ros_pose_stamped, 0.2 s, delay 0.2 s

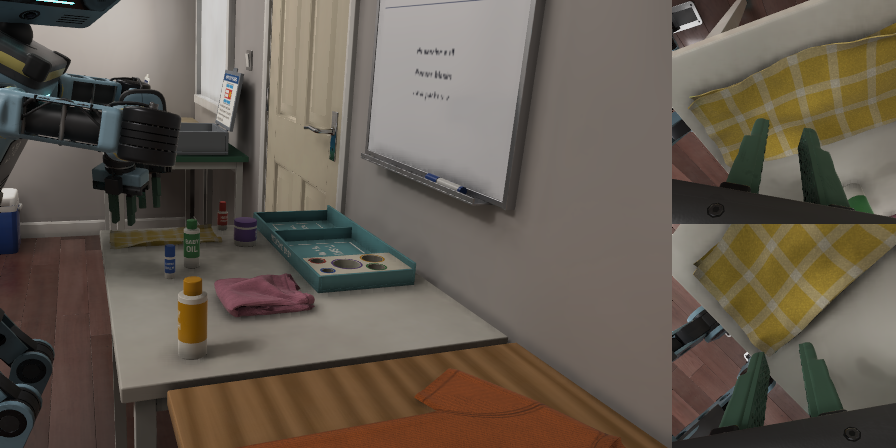R 323 -14 855, 2 18 -98, 91 -41 -5, 26. L 379 95 863, 6 -25 -97, 90 -40 16, 26. Base. Camera 390 -1451 1248, 28 92 -26, 96 -27 7
right_pose: {position: {x: 0.3230, y: -0.0143, z: 0.8548}, orientation: {x: -0.836, y: -0.541, z: -0.060, w: 0.070}}
right_gripper: {position: 0.0264}
left_pose: {position: {x: 0.3794, y: 0.0945, z: 0.8629}, orientation: {x: 0.837, y: 0.531, z: -0.045, w: 0.124}}
left_gripper: {position: 0.0260}
base: {forward: 0.0000, left: 0.0000, turn_left: 0.000}

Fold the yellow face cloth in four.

right_pose: {position: {x: 0.3274, y: -0.0293, z: 0.8517}, orientation: {x: -0.772, y: -0.627, z: -0.077, w: 0.072}}
right_gripper: {position: 0.0294}
left_pose: {position: {x: 0.3436, y: 0.0697, z: 0.8541}, orientation: {x: 0.772, y: 0.618, z: -0.067, w: 0.131}}
left_gripper: {position: 0.0291}
base: {forward: 0.0000, left: 0.0001, turn_left: 0.000}
